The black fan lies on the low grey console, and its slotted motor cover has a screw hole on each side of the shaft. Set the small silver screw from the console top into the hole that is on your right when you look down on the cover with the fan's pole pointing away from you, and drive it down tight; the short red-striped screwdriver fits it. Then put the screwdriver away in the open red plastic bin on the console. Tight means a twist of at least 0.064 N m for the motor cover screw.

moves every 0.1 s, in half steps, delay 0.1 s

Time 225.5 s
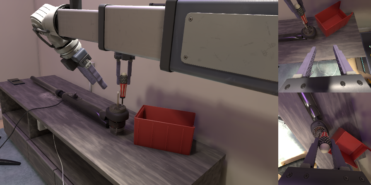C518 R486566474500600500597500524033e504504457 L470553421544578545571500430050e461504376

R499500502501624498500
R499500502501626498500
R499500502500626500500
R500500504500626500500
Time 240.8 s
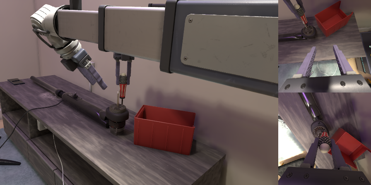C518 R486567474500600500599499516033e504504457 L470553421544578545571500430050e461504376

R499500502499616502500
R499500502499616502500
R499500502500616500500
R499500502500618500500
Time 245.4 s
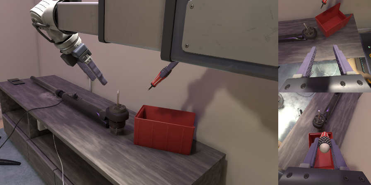C518 R526551460446580527541497591033e575501421 L470549421544578545571500430050e461501376

R508492497
hold
R500498500500500500500
hold
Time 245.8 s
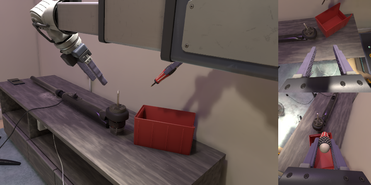C518 R530547459441574531546500589033e579501418 L470549421544578545571500430050e461501376

R501500498 L501500498
R501508498e500510500 L501508498e501510498
R500518500e500520500 L500518500e500520500
R500530500e500532500 L500530500e498532499
R500538500e500540500 L500538500e500540500
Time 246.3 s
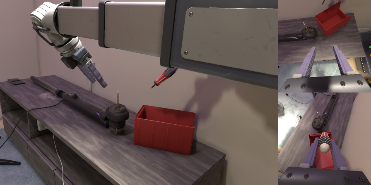C518 R530550459441574531546500589033e579503418 L470552421544578545571500430050e461503376

R501548498e499544502 L500548500e502544501
R500556500e495546502 L500556500e505546504
R500556500e494546504 L500556500e505546504
R500554500e497546503 L501554498e504546501
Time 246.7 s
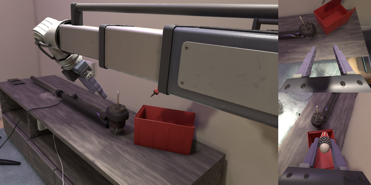C518 R529560459442575530546500589033e579512418 L470562421543579544571500430050e461512376

R501550498e500546500 L501552498e502546501
R501548498e500546500 L501550498e500546500
R500552500e499546502 L500552500e502546501
R500552500e499546502 L500552500e500546500
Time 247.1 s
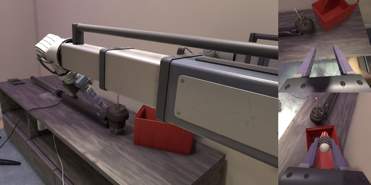C518 R530570459442576530546500589033e578522418 L470572421543579544571500430050e462522377

R500550500e499546502 L500552500e500546500
R501550498e500546500 L500550500e500546500
R501550498e500546500 L500550500e500546500
R500552500e500546500 L501552498e500546500
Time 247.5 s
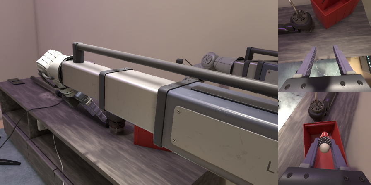C518 R529579459442576530546500589033e578532418 L470581421543579543571500430050e462532377

R500552500e499546502 L501552498e502546501
R500552500e499546502 L500552500e502546501
R501548498e502546501 L500550500e500546500
R500548500e502546501 L500550500e500546500
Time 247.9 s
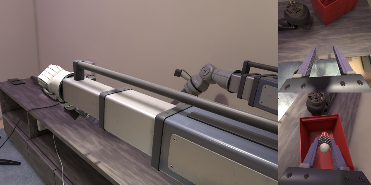C518 R529590459442576530546500589033e578542418 L470592421543579543571500430050e462542377

R502550501e499546502 L501552498e500546500
R500550500e500546500 L500550500e500546500
R501542498e503546497 L500542500e497546497
R501532498e506540496 L500532500e495540496
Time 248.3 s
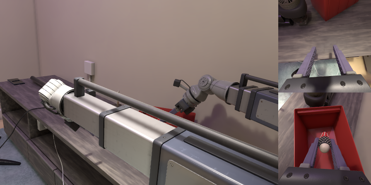C518 R529600459442575530546500589033e578552418 L471602421543579544571500430050e462552377

R500518500e504524500 L501518498e497524497
Re502508501 L501506498e501508498
R500498500
hold
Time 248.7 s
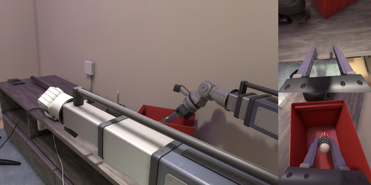C518 R529604459441574531546500589033e579557418 L471606421544578545571500430050e461557376

hold
R510510495496500494508
R519522490493500484500
R527536487488500476500
R529544486484500468500
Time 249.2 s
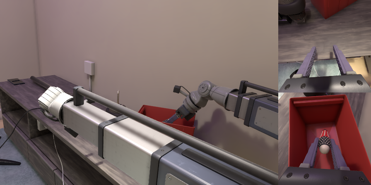C518 R532606458445579529546500589034e579557418 L471606421544578544571500430050e461557376

R524540488484500468508
R519536490484500468500
R516532493484500468500
R513526494483500467500
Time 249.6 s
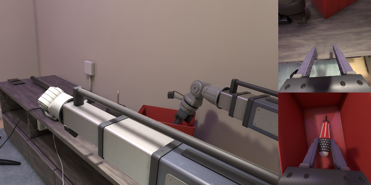C518 R537615455465592519546500589034e573557422 L471606421544578545571500430050e461557376

R511520494484498468500
R508516495484498468500
R506510496486500471508
R503506497486500475500
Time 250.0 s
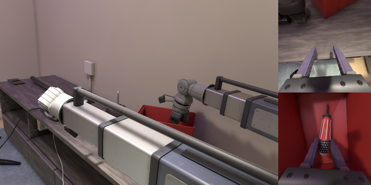C518 R539619454486599507546500589032e563557428 L471606421544578545571500430050e461557376

R503502497488500480500
R503500499493500484500
R503498499497500490500 L500498500
hold
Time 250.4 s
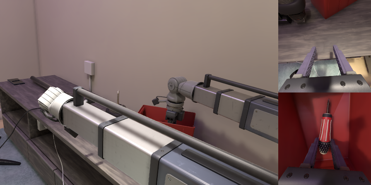C518 R539620454498600501546500589032e555557433 L471606421544578545571500430050e461557376

R500498500
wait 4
R500498500499500502524
hold
hold
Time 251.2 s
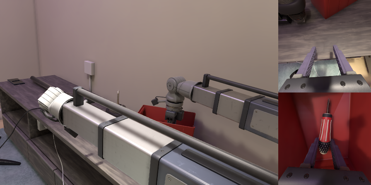C518 R539620454500600500546500589032e554557434 L470606421544578545571500430050e461557376

hold
hold
hold
hold
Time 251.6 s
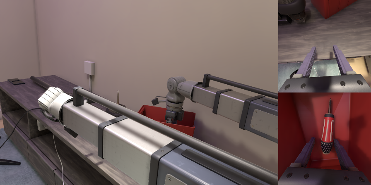C518 R539620454500600500546500589056e554557434 L470606421544578545571500430050e461557376

hold
hold
R500494500 L500494500
R500486500e498488499 L500486500e500488500
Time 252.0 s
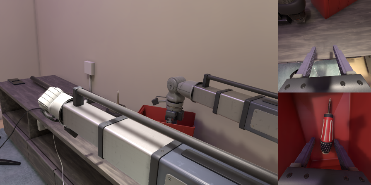C518 R539620454500600500546500589056e554557434 L470606421544578545571500430050e461557376

R500472500e498474499 L500472500e500474500
R501458498e498462499 L500458500e501462498
R501446498e498454499 L500446500e499454497
R500438500e500452500 L501438498e496452494
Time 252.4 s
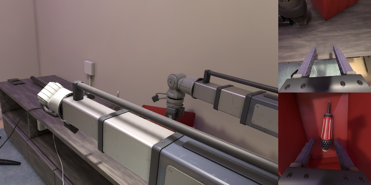C518 R539616454500600500546500589056e554552434 L470603421544578545571500430050e461552376

R500440500e499454502 L501440498e496454494
R500438500e500454500 L500442500e499454497
R500440500e498454499 L500446500e500454500
R500438500e498454499 L500446500e500454500
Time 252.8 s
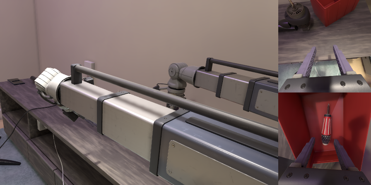C518 R539605454500600500546500589056e554542434 L470590421545577546571500430050e461542375

R501438498e500454500 L502444501e501454498
R501438498e500454500 L502444501e501454498
R500438500e500454500 L500444500e499454497
R500440500e497454501 L500446500e501454498
